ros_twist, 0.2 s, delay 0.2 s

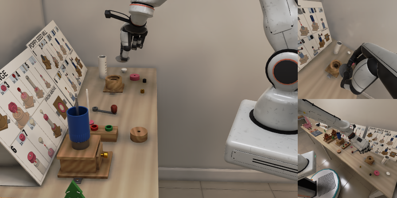R 693 -170 175, 19 4 -98, 49 -87 5, 8, tips 25 46 154, 25 85 156, 9 64 89, -14 61 79, -31 59 72. Base. Camera 105 914 606, 35 -82 -45, -91 -40 2

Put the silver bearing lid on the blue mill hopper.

twist: {linear: {x: -0.087, y: 0.252, z: 0.089}, angular: {x: 0.03, y: -0.01, z: -0.22}}
gripper: {position: 0.000}
thumb: {thumb_x: 0.000, thumb_y: 0.000, thumb_z: 0.000}
index: {index_x: 0.000, index_y: 0.000, index_z: 0.000}
middle: {middle_x: 0.000, middle_y: 0.000, middle_z: 0.000}
ring: {ring_x: 0.000, ring_y: 0.000, ring_z: 0.000}
little: {little_x: 0.000, little_y: 0.000, little_z: 0.000}
cmd_vel: {linear: {x: 0.000, y: 0.000}, angular: {z: 0.00}}
